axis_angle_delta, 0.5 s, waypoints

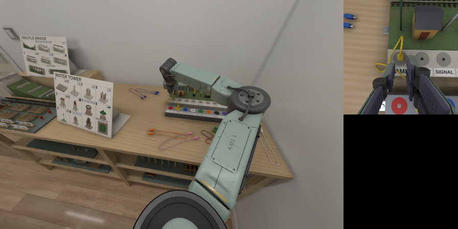R 893 109 112, 49 0 -87, 0 -100 0, 18. Base. Camera 238 13 533, 72 11 -68, 15 -99 0

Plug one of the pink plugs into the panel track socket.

position: -6.1 -3.9 2.9; rotation: -0.16 0.39 0.91 28.5
base: 0.0 0.0 0.0
